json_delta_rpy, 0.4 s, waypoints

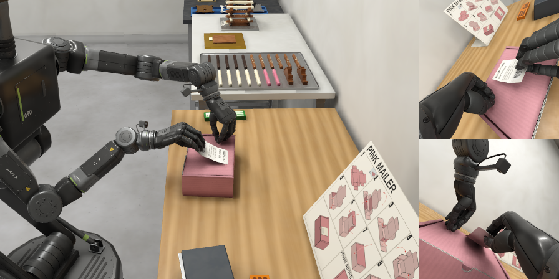R 597 87 126, 80 21 -56, 54 14 83, 0, tips 15 44 123, 21 55 125, 5 55 125, -12 51 122, -27 53 109. L 632 190 93, -7 -6 -100, -93 38 5, 0, tips 14 -42 123, 21 -52 125, 4 -49 124, -12 -51 122, -28 -53 109. Base. Camera 954 -1036 896, -23 81 -54, 96 28 0

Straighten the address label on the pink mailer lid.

{"right": {"position": {"x": -7.7, "y": -2.2, "z": -16.0}, "rotation": {"roll": 0.0, "pitch": -0.1, "yaw": 0.1}, "grip": 0.01, "thumb": {"thumb_x": 0.8, "thumb_y": 7.6, "thumb_z": -3.0}, "index": {"index_x": 0.2, "index_y": -4.6, "index_z": -2.0}, "middle": {"middle_x": -0.7, "middle_y": -2.5, "middle_z": -0.7}, "ring": {"ring_x": 0.0, "ring_y": -0.1, "ring_z": 0.0}, "little": {"little_x": -0.2, "little_y": 0.5, "little_z": 0.0}}, "left": {"position": {"x": -0.4, "y": 0.0, "z": -1.5}, "rotation": {"roll": 0.0, "pitch": 0.2, "yaw": 0.0}, "thumb": {"thumb_x": -0.1, "thumb_y": -2.4, "thumb_z": -0.7}, "index": {"index_x": 0.5, "index_y": 1.9, "index_z": -0.5}, "middle": {"middle_x": -0.1, "middle_y": -0.6, "middle_z": 0.6}, "ring": {"ring_x": 0.0, "ring_y": 0.1, "ring_z": 0.0}, "little": {"little_x": 0.1, "little_y": -0.2, "little_z": 0.0}}, "base": {"forward": 0.1, "left": 0.1, "turn_left": 0.0}}
